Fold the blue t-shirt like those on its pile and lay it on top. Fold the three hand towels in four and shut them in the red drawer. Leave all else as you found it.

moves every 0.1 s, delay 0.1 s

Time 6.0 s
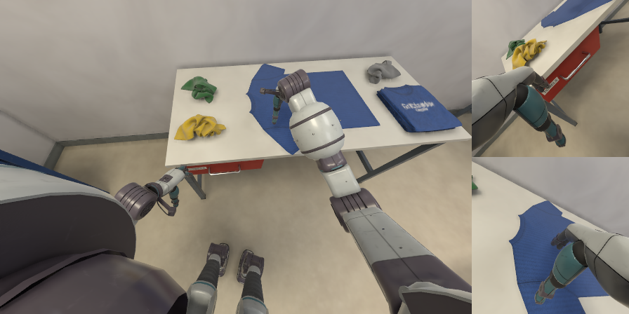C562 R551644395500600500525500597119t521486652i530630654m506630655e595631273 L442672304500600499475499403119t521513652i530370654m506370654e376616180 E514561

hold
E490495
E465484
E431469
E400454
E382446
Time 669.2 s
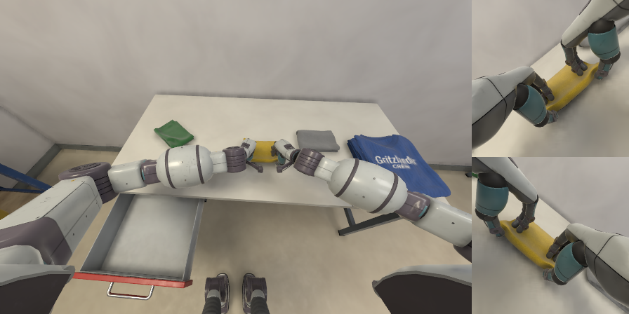C555 R552667366496598520481479596026t522534653i530580655m506580655e650602259 L517667368506598519470520407026t522464653i530418654m506418655e393611303 E500555

R500501502t500505500i500492499m500494499 L501500503t499496500i500505500m500506500
R500501502t500505500i500493500m500494500 L501501503t499495500i500505500m500506499
R500501503t499505500i500494500m500495500 L501501503t499495500i500505500m500507499
Rt499505500i500493499m500495500 L500500503t500495500i500505500e501497503
Rt499506500i500492499m500494500 Lt500494500i500505500m500506500e501497503
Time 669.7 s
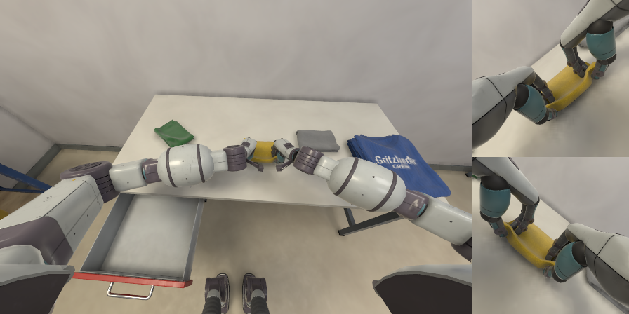C555 R552666368496598520481479596012t522539654i530571656m506573655e650602260 L517667369507598519470520407013t522459654i530424655m506426655e394611304 E500555

R501502501t499507499i500492499m500494499 L500501501t500493500i500506500m500506500
Rt499502499i500497499m500493499 Lt499493499i500507499m500506499
Rt500511497i500492497m501495498 Lt499498498i500508499m500502498
Rt501525492i499483493m501492496 Lt499494498i500504499m500504498
Rt503537485i499475489m501488493 Lt501480494i499511496m501508497
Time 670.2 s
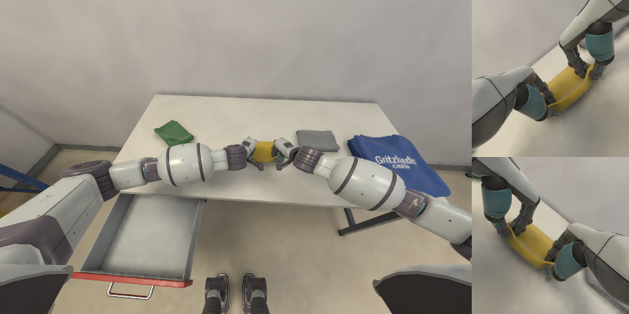C555 R552666368496598520481479596007t522540654i530568656m505568656e649602260 L517667370507598519470521407007t522457655i530429656m506430656e394610304 E500555

Rt503539483i498473488m501487493 Lt503467488i499519492m501512495
Lt504459482i498525488m501515493
hold
hold
Rt503539483m500487493 Li492521490
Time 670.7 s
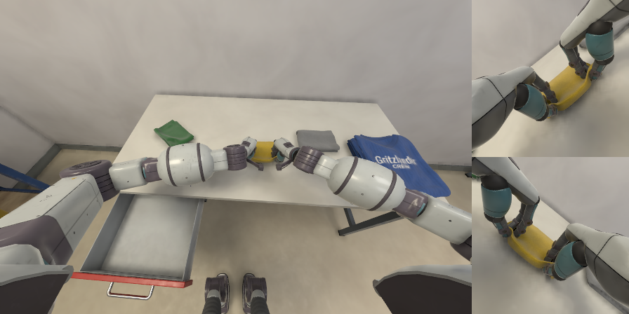C555 R552666368496598520481479596003t523543654i531566655m506568655e649602260 L517667370506598520470521407000t526454654i537433655m506433655e394610304 E500555

hold
R500500500 L500500500
R501494502 L500494502i495523489
R501487503501500500500e503493504 L500486504501500500500
R500478504e504490505 L500477505502500500500
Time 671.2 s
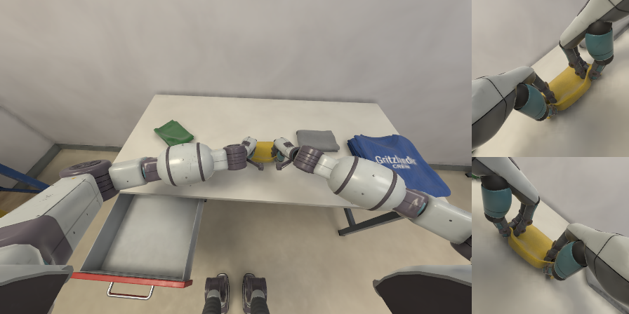C555 R552665368496598520481479596003t524543654i531566655m505567654e650602260 L517666370506598519470520407000t523453654i532431655m506434654e394609304 E500555

R500472504502500500500m502488494e504489504 L500472503502500500500
R500470503503500500500e504489503 L500470502503500500500
R499471500503500500500 L499472500503500500500
R498471498503500499500 L497472499504500500500e495491505
R496471497504500499500 L496471497504500500500e493489504
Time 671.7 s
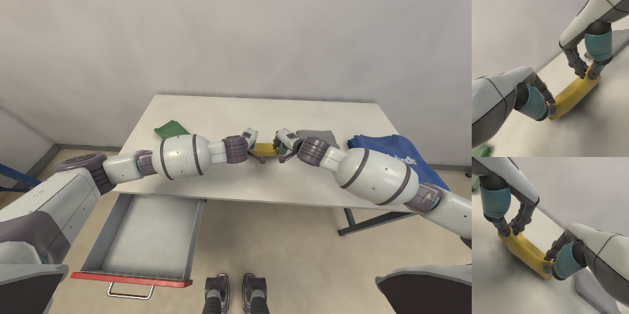C555 R552651370496597525481475595003t524543654i532566656m506567654e652597262 L517652371507597524470525408000t521453654i528431655m505434654e392605307 E500555

R493472496505500500500 L494472495504500500500e492491501
R493474495505500500500 L493473495505500500500i501525489e492492499
R494480495504500499500 L493480495504499500500e493494499
R495487496 L495487496
Ri497473487 L498495498501500500500
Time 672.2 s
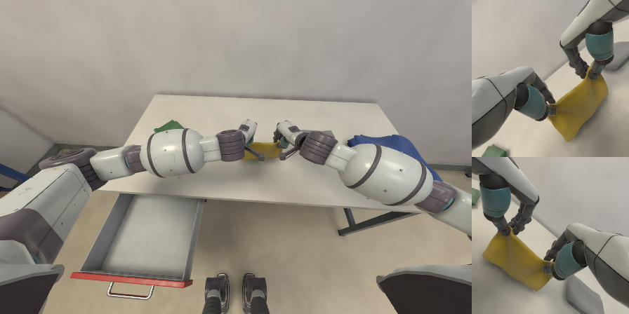C555 R549636368497594533481467593003t524543654i532566656m506567655e653594262 L514637370507594532471533410000t522453654i529430655m505434654e388600308 E500555

R500499500 L500499500
hold
hold
hold
hold
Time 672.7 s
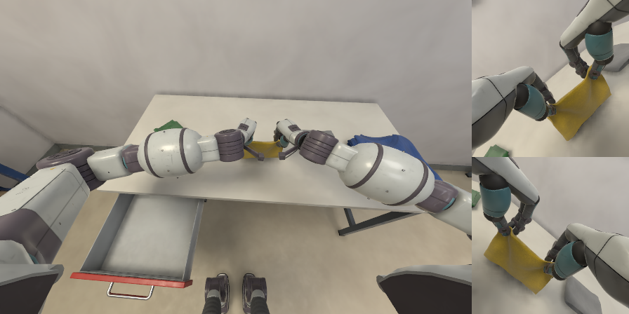C555 R549635367497594533481467593003t523543654i529566656m506567655e653594262 L514635369507594533471534411000t522453654i529430655m505434654e387600307 E500555

R500501499
hold
hold
hold
hold
